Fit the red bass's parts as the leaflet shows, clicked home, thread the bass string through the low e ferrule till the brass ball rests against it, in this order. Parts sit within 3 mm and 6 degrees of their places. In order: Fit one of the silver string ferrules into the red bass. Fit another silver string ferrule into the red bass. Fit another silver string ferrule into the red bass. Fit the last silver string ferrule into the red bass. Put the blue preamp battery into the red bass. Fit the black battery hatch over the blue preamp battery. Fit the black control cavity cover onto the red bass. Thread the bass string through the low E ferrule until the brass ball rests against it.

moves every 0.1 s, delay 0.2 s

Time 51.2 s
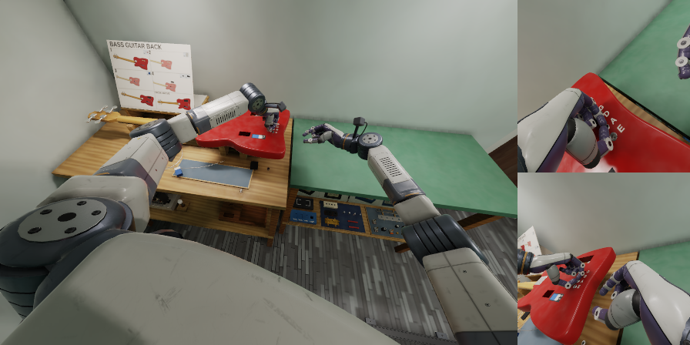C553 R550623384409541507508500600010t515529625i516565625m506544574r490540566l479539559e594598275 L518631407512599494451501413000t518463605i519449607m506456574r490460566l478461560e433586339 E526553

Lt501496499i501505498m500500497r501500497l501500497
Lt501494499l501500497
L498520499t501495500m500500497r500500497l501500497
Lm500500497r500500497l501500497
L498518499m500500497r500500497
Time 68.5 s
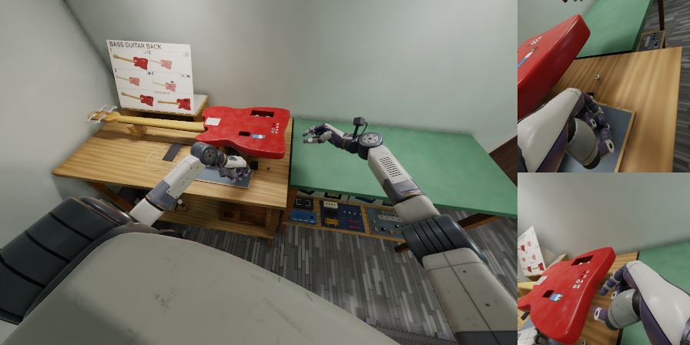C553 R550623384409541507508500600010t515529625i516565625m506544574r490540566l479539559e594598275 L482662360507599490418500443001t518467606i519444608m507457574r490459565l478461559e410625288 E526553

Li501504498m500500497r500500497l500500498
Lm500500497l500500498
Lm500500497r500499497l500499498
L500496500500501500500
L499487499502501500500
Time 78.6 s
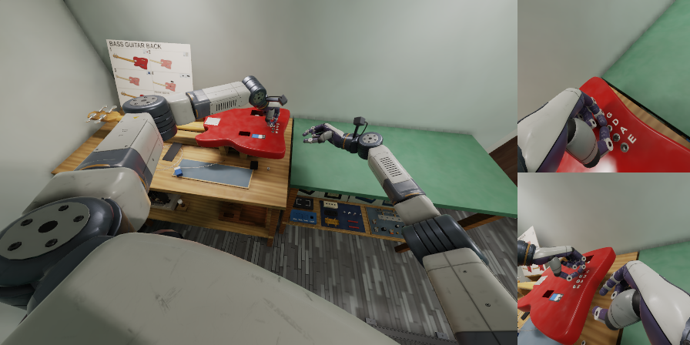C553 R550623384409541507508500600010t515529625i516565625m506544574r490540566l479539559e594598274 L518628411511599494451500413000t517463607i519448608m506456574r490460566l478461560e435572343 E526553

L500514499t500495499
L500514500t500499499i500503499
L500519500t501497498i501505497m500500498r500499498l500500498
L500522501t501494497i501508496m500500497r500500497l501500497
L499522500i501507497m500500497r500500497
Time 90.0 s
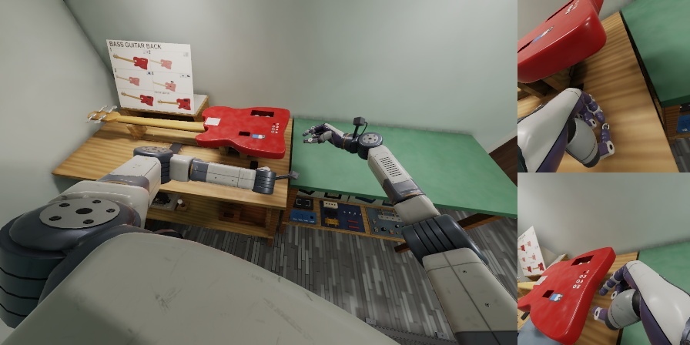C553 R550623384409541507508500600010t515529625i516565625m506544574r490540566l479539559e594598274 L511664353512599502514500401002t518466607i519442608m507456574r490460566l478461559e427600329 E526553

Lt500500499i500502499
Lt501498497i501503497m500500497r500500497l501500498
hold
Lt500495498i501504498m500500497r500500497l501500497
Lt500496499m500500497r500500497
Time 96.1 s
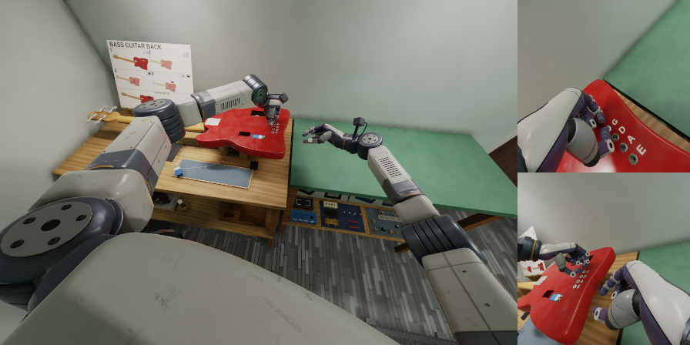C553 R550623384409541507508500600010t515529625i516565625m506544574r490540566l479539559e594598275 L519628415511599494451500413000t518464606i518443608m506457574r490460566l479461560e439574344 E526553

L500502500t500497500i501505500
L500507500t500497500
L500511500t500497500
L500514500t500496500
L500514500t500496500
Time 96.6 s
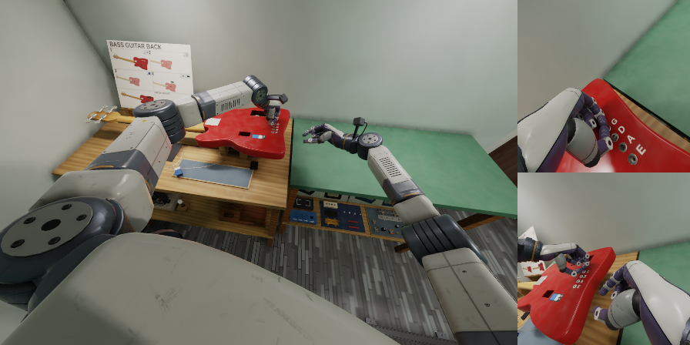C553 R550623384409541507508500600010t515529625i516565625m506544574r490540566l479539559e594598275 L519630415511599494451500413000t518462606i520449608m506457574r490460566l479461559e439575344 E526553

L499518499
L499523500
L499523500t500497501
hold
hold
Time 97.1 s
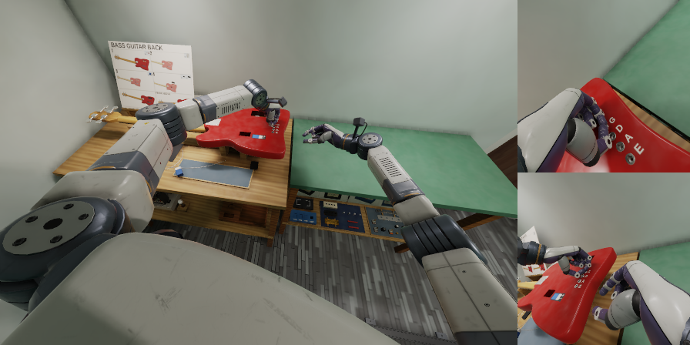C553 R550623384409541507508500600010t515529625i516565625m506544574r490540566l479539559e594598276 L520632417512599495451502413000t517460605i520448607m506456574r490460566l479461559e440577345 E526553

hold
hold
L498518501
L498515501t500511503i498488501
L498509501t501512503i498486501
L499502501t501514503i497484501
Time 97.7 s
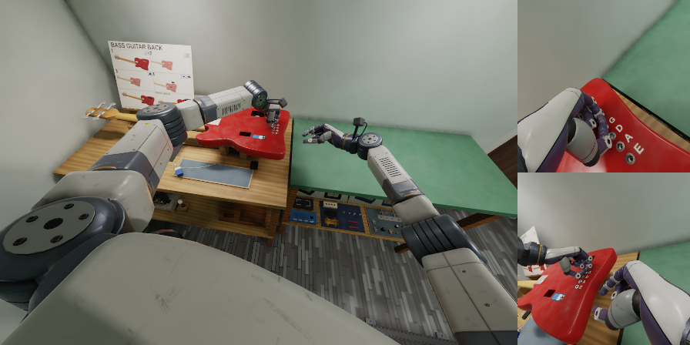C553 R550623384409541507508500600010t515529625i516565625m506544574r490540566l479539559e594598276 L520632416512599495451501413000t517460604i520447606m506456574r490460566l479461559e440577345 E526553

L499494500t500513505i497490502
L493489496500498501500t500511504i498494502
L483486491501494501500i500501501e478490498
L472487486502489501500t500497499i501505500e467489495
L466489484503485501500t500494498i501506499
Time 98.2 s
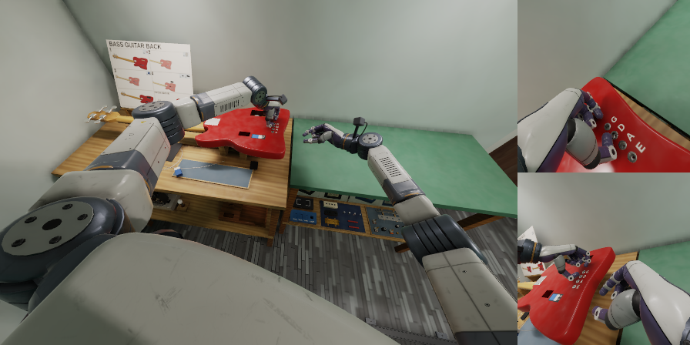C553 R550623384409541507508500600010t515529625i516565625m506544574r490540566l479539559e594598274 L516628414510599495454500411016t518475608i517432608m506456574r490460566l479461559e435574343 E526553

L465492483504482502500t500494498
L467494483504481502500t500497500i500502500
L469495484505480501500
L470495484506480501500
L471496485506480501500
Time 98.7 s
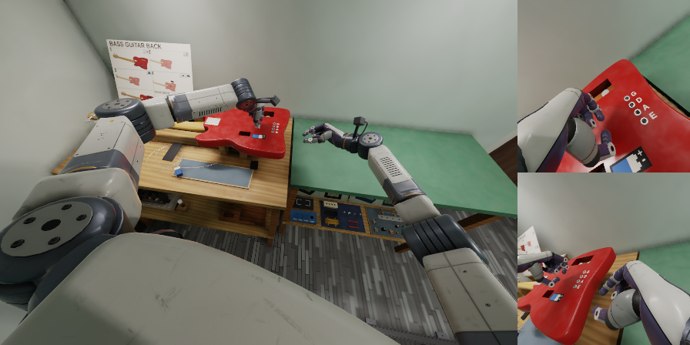C553 R550623384409541507508500600010t515529625i516565625m506544574r490540566l479539559e594598274 L500624406508600505482506402007t518469607i518437608m506457574r490460566l479461559e419572338 E526553

L472496485505481501500
L473497485505481500500
L474497485505480500500
L474498485504480499500e490499494
L474498485504480499500e491497495
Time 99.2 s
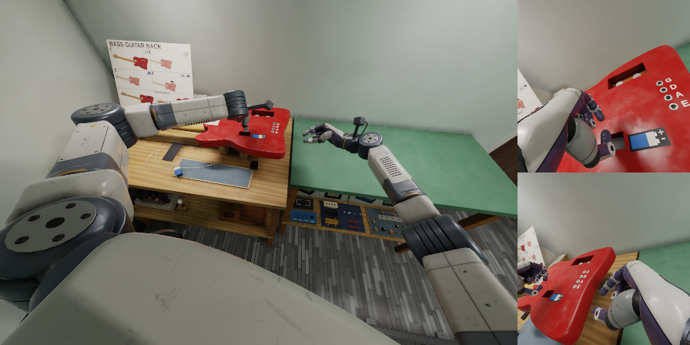C553 R550623384409541507508500600010t515529625i516565625m506544574r490540566l479539559e594598274 L486621399504598517516516403007t518469607i518437608m506457574r490460566l479461559e411572334 E526553

L474499486503480499500
L474499486502480499500
L474500486501480498500
L475501486501480497500
L480501488500484498500
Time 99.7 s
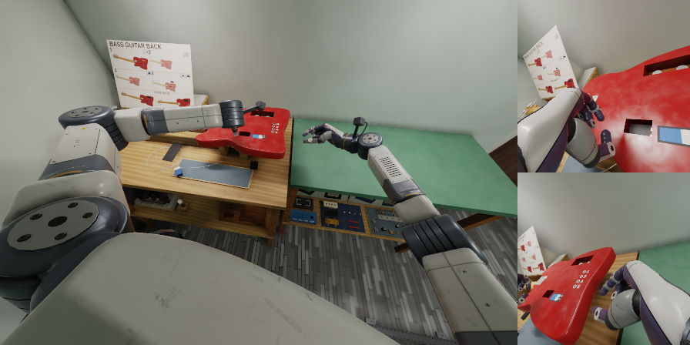C553 R550623384409541507508500600010t515529625i516565625m506544574r490540566l479539559e594598274 L473621392500597523548520415007t518469607i518437608m506457574r490460566l479461559e406572331 E526553

L489500494500491499500
hold
hold
hold
Lt500500501i500499502
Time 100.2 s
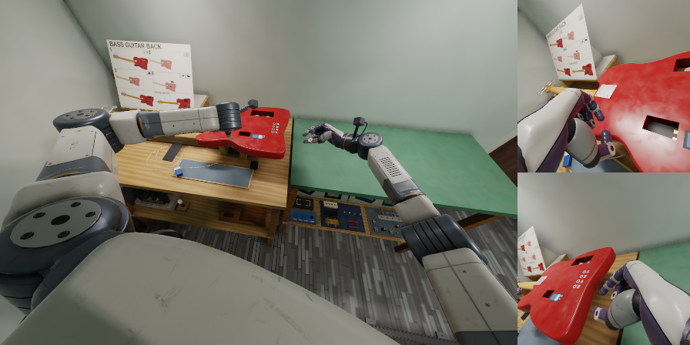C553 R550623384409541507508500600010t515529625i516565625m506544574r490540566l479539559e594598274 L467621389499597524561519423007t518469607i518437608m506457574r490460566l479461559e405572330 E526553

Lt500507509i498491511
Lt501522517i497475517
Lt501535515i498466512
Lt500532507i500472504
Lt497522500i500485499
Li500493498
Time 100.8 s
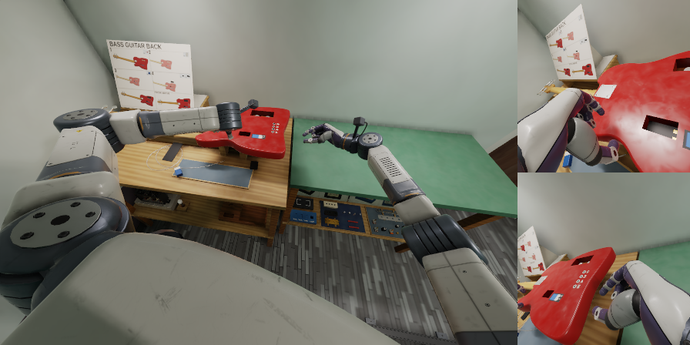C553 R550623384409541507508500600010t515529625i516565625m506544574r490540566l479539559e594598274 L467621389499597524561519423050t519497625i515406625m506456574r490460566l479461559e405572330 E526553

hold
hold
Lt499501500i500499500
hold
hold
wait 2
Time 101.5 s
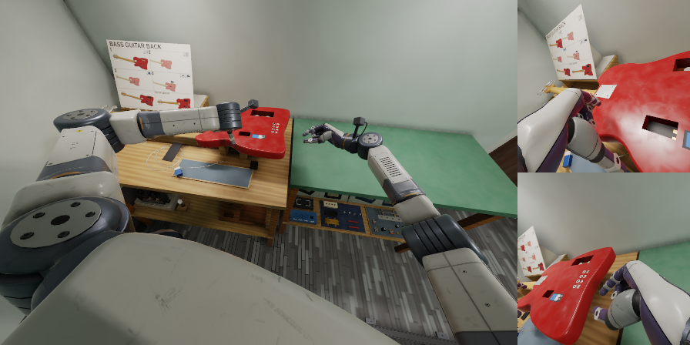C553 R550623384409541507508500600010t515529625i516565625m506544574r490540566l479539559e594598275 L467621389499597524561519423072t515513623i515394624m506456574r490460566l479461559e405572330 E526553

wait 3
L490501496499496501500t500486502i500518502
L479501491498491501500
L471502488498486502500t500487501i500514501
L469503487498483502500i500511500
L470504487498481502500i500511500
L471503488498480501500t500497498i500510499
L472504489498480500500t500491500i500505500
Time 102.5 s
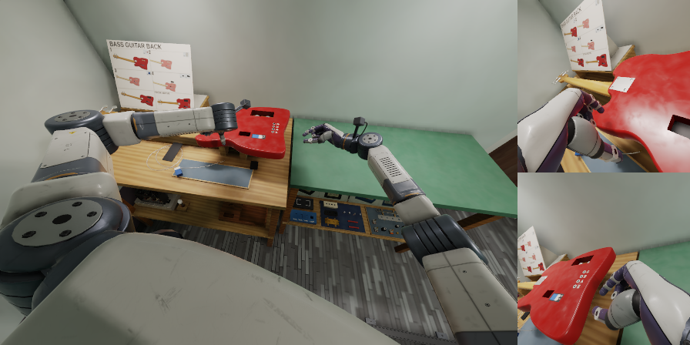C553 R550623384409541507508500600010t515529625i516565625m506544574r490540566l479539559e594598275 L456622384493598520574519436044t515496625i515417626m506456574r490460566l479461559e401572327 E526553

L473505489498481500500t500489500i500503500e496497497
L475509491497481499500t500489500
L476511493497481499500t500500499i500504500
L477514495496481498500t500495499i501509498m500500498r500500498l500500499
L478515496495481497500t500499500i500502500m500500501r501500500l501500500
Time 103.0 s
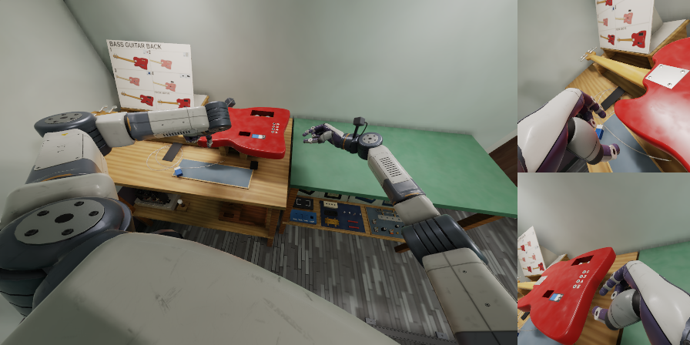C553 R550623384409541507508500600010t515529625i516565625m506544574r490540566l479539559e594598275 L442625379488598513592517464029t515484625i515425625m506457574r490460566l479461559e399572325 E526553

L478515497495482496500t500491499i500505499m500500499r500500499l500500499
L478516496494482496500t500498501i499495501m500500501r500500501l500500501
L479515496493482496500
L480515496492483496500
L479515497492483496500t500501500
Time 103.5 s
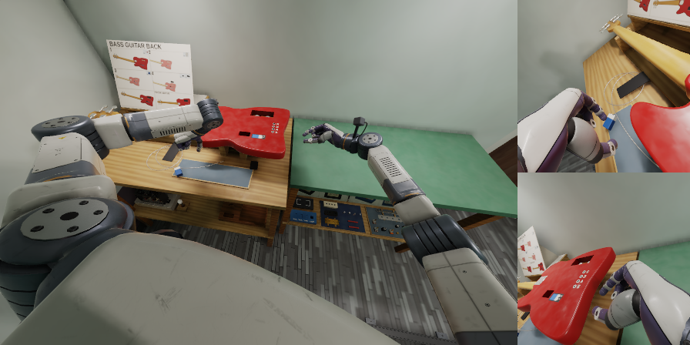C553 R550623384409541507508500600010t515529625i516565625m506544574r490540566l479539559e594598275 L431632376491600501599509493023t515480624i515428625m506457573r490460566l479461559e397573324 E526553

L478516496492483496500
L477517496493483496500
L476517495493483496500
L475518495493483496500
L475520494493483495500
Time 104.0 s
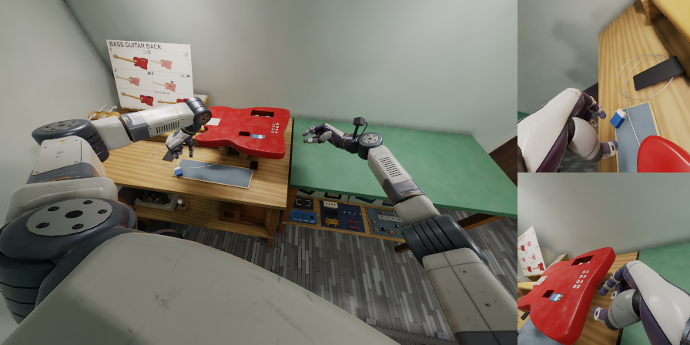C553 R550623384409541507508500600010t515529625i516565625m506544574r490540566l479539559e594598274 L421640374500599486598503522026t515482625i515425626m506457574r490460566l479461560e397575323 E526553

L478521494495485496500
L482520494497489497500
L490513496499494499500
hold
L500500500
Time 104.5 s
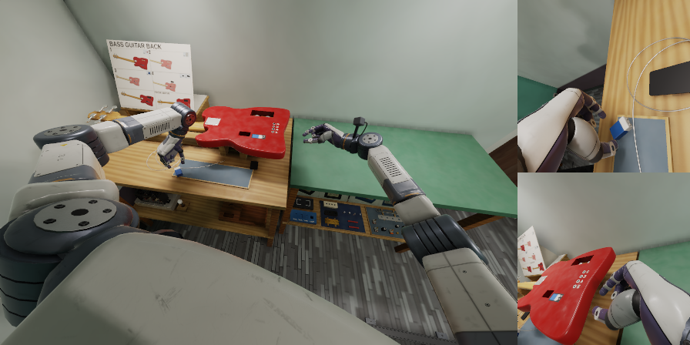C553 R550623384409541507508500600010t515529625i516565625m506544574r490540566l479539559e594598274 L410650371511597479589500545026t515482625i515425626m506457574r490460566l479461560e396577321 E526553

hold
hold
L500509499500499499500
L501518499500497499500e505504503
L501521498
L501516499
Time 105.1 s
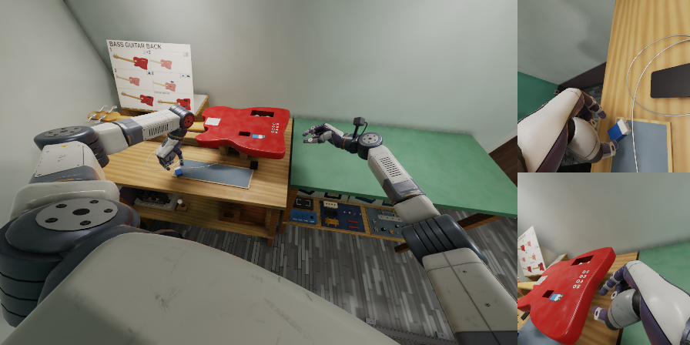C553 R550623384409541507508500600010t515529625i516565625m506544574r490540566l479539559e594598275 L410653370512597479588499547026t515482625i515425626m506457574r490460566l479461560e397578322 E526553

L501509498
hold
L500500500
Lt500493500i500506500
Lt500487500i500512500
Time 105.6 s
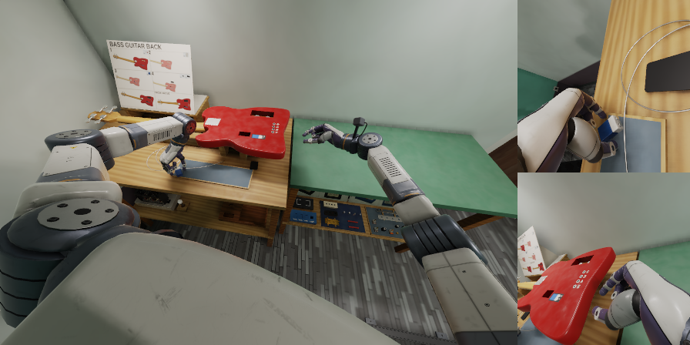C553 R550623384409541507508500600010t515529625i516565625m506544574r490540566l479539559e594598275 L411659370512597479588499548026t515482625i515425626m506457574r490460566l479461560e398580322 E526553

Lt500487500i501513500
Lt500498499i500503499
Lt501494498i501507498m500500499r500500499l500500499
Lt501488496i501512496m500500497r500500497l501500497
Lt501485496i502514496
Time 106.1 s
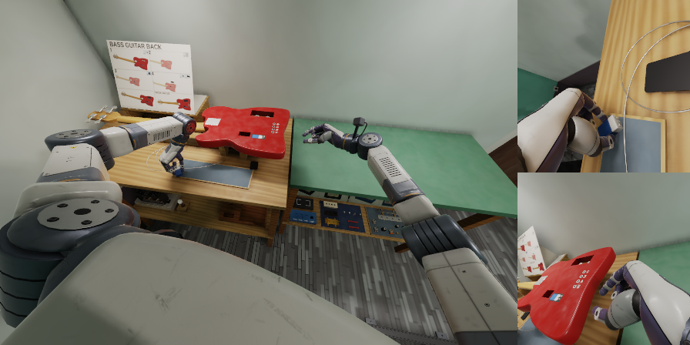C553 R550623384409541507508500600010t515529625i516565625m506544574r490540566l479539559e594598275 L411658370512597479588499548012t515473625i515434626m506457574r490460566l479461560e398580322 E526553

Lm500500497r500500497l501499497
Lm500500497r500500497l501500497
Lm500500497r500500497l500500498
Lm500500497r500500497l500500498
hold
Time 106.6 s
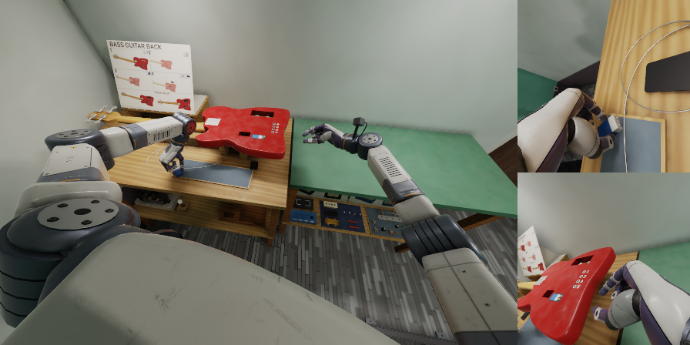C553 R550623384409541507508500600010t515529625i516565625m506544574r490540566l479539559e594598275 L411659370512597479588499548010t515471624i516435625m506456569r490460562l479460555e398580322 E526553

L503496500500501500500m500500497r500499497l500499498
L508488501500504500500
L515481502500509500500m500500497l500499498
L521477503501514500500m500499498r499499498
L525477502501518500500
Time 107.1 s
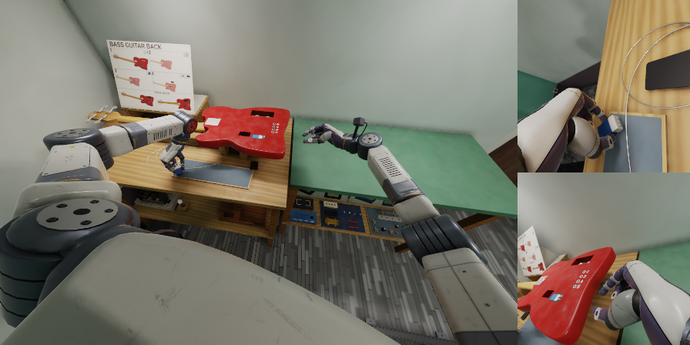C553 R550623384409541507508500600010t515529625i516565625m506544574r490540566l479539559e594598274 L413655370511597479590499543010t515471624i516435625m506456565r490459558l479459552e398579322 E526553

L524478502502519500500
L524480502502520500500m500499499r500498499l500499499
L522481502502519501500
L522482502502520501500
L522482502503520501500
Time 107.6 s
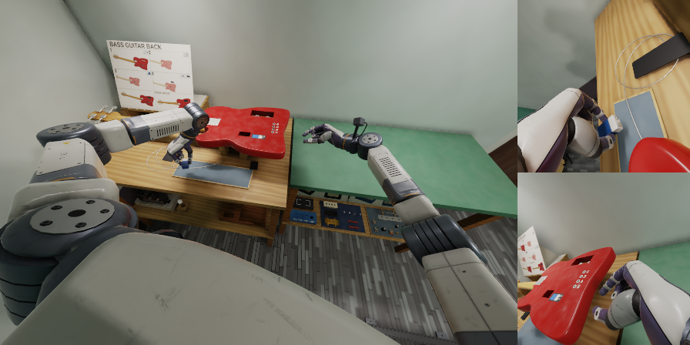C553 R550623384409541507508500600010t515529625i516565625m506544574r490540566l479539559e594598275 L425644371503598479599499512011t515471624i516435625m506455563r490457556l478458551e398576323 E526553

L521483501502519501500
L521483502502519501500
L520484502502519501500
L520484503502520502500
L520484503502520502500
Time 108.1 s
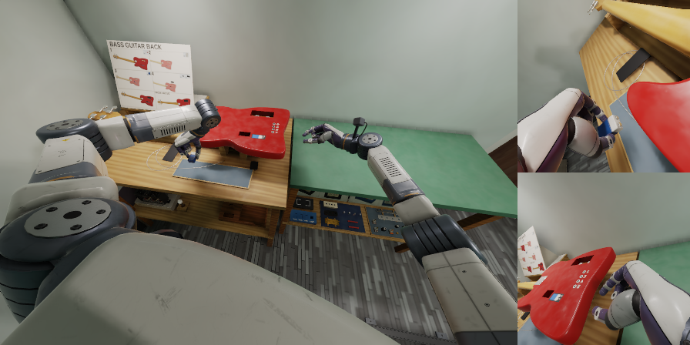C553 R550623384409541507508500600010t515529625i516565625m506544574r490540566l479539559e594598275 L435635372495599484598501478011t515471624i516435625m506455562r490457556l478458551e398574324 E526553

L520484504501519502500e505494506
L520485504501519502500
L520486505501519502500
L520487506500520501500
L521487507500520501500
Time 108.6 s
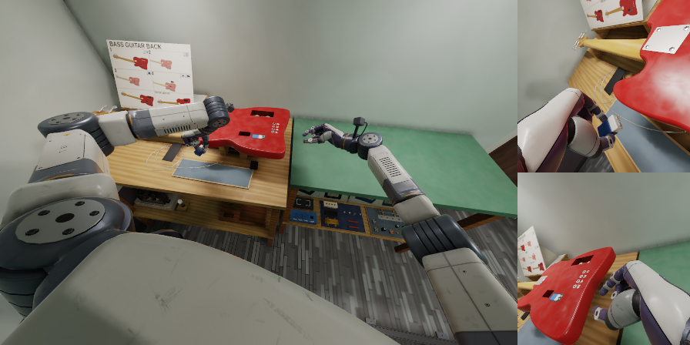C553 R550623384409541507508500600010t515529625i516565625m506544574r490540566l479539559e594598274 L445628374487598489585506447011t515471624i516435625m506455562r490457556l478458551e400572327 E526553

L521488507500520502500t502486496
L521489508499519502500
L521490510499519501500
L521492510498519501500
L521494511498520501500
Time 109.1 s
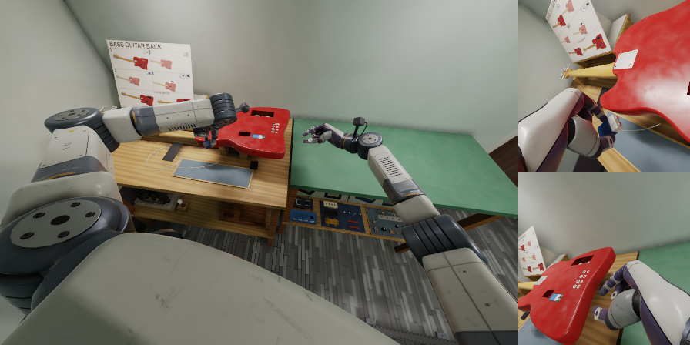C553 R550623384409541507508500600010t515529625i516565625m506544574r490540566l479539559e594598275 L455622379481598493562507422011t516471624i516435625m506455562r490457556l478458551e403571329 E526553

L522495512498520501500
L523495513498519501500e509495507
L523497513498519501500
L523498514498519501500
L524500514498520500500
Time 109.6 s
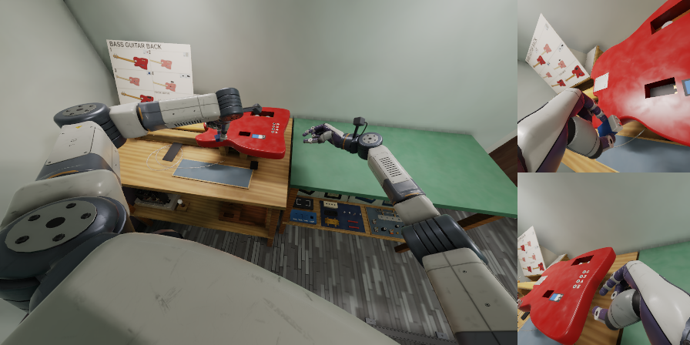C553 R550623384409541507508500600010t515529625i516565625m506544574r490540566l479539559e594598274 L466619385477597496533504406011t516471624i516435625m506455562r490457556l478458551e407569332 E526553

L525500515498520500500
L526501516498520500500
L527503517498519500500
L526506516499518499500
L523508514500515499500
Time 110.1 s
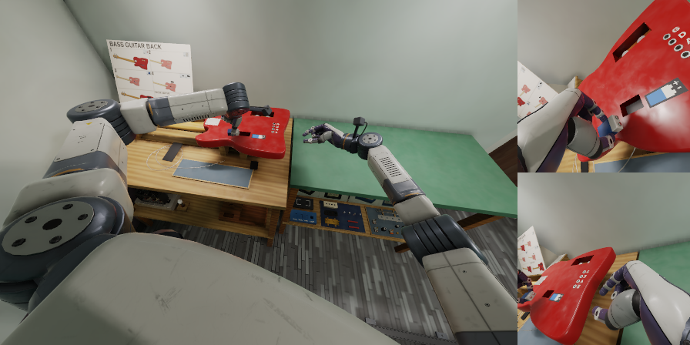C553 R550623384409541507508500600010t515529625i516565625m506544574r490540566l479539559e594598275 L478620393475597500499500400011t516471624i516435625m506455562r490457556l478458551e413570335 E526553

L518509510500510499500
L511508507500505500500
hold
hold
hold
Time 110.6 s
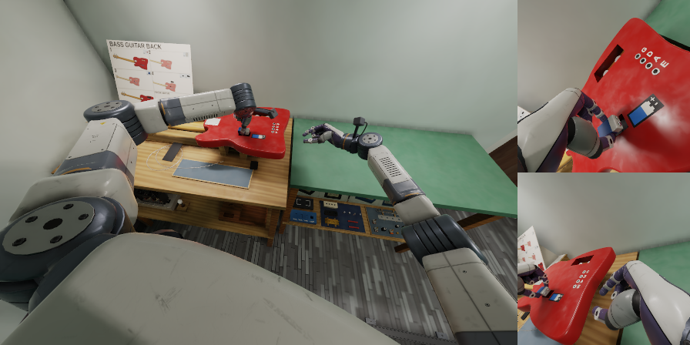C553 R550623384409541507508500600010t515529625i516565625m506544574r490540566l479539559e594598274 L486623397476597504484499401011t516471624i516435625m506455562r490457556l478458551e417572337 E526553

L501501500501501500500
L501502500
L501503500500501500500
L500502500
L500503500
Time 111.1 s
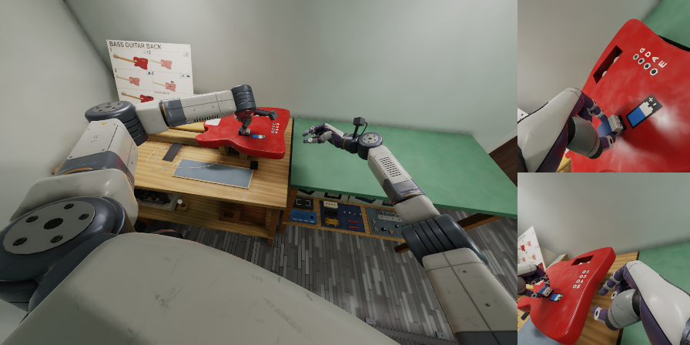C553 R550623384409541507508500600010t515529625i516565625m506544574r490540566l479539559e594598274 L487624397476597505483500402011t516471624i516435625m506455562r490457556l478458551e417572337 E526553

L500503500
L499503500
L498503500
hold
hold
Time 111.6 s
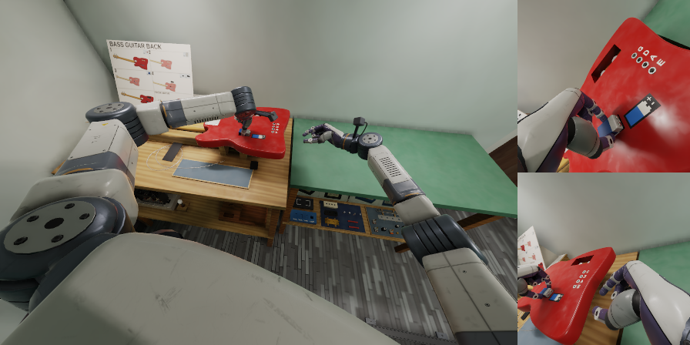C553 R550623384409541507508500600010t515529625i516565625m506544574r490540566l479539559e594598274 L486625398476597504482500402011t516471624i516435625m506455562r490457556l478458551e417573337 E526553

hold
Lt502490497i501510497
Lt500497499i500503499
Lt500501500i500499500
Lt499503500i500497500
Lt500503500i501497500
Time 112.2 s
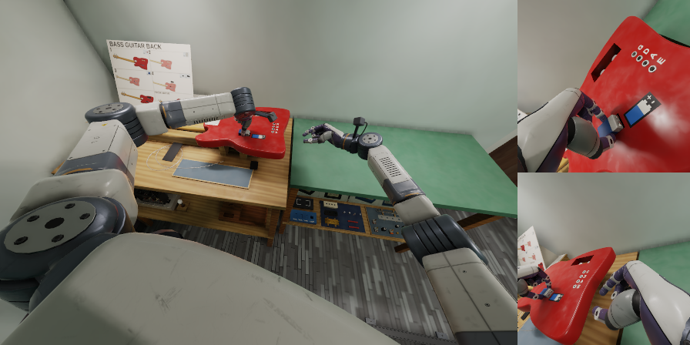C553 R550623384409541507508500600010t515529625i516565625m506544574r490540566l479539559e594598274 L486626397476597504482500402012t516472624i515434625m506455562r490457556l478458551e417573337 E526553

hold
Lt500502500i500498500m500501504r500501502l500501501
Lm500501506r500502506l501502505
Lt499502500i499499500m500500506r500501505l500502504
L500498500m500500506r500501503l501502504
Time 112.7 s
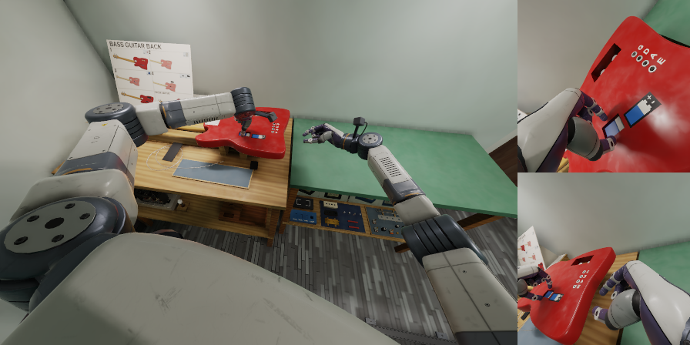C553 R550623384409541507508500600010t515529625i516565625m506544574r490540566l479539559e594598275 L486626397476597504482500402017t516475624i516431625m506455565r490458557l478459551e417573337 E526553

L500494500m500501505r500502504l501501504
L500488500m500501504l501500504e499493501
L500485500m500500502r500501503e498491501
L500489500m500500502r500500502
Ll500500501
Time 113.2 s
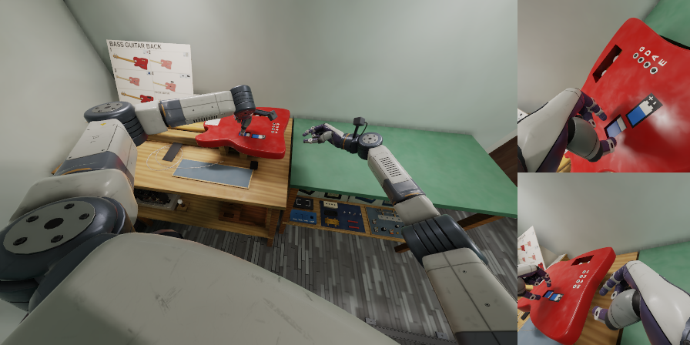C553 R550623384409541507508500600010t515529625i516565625m506544574r490540566l479539559e594598274 L486622397476597504482500402018t515477624i515430625m506457573r490461564l479461558e417571337 E526553

Lr500499501
hold
L500500500
Lt500501501i499498501
Lt500508502i499490502
Lt500521502i499478501
Lt500529499i500473499
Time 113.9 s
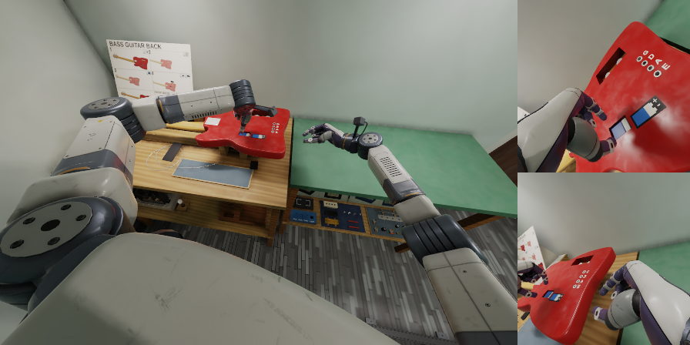C553 R550623384409541507508500600010t515529625i516565625m506544574r490540566l479539559e594598275 L486620397476597504482500402020t515478625i515428626m506457574r490460566l479461560e417570337 E526553

Lt500526497i501476496
hold
hold
hold
hold
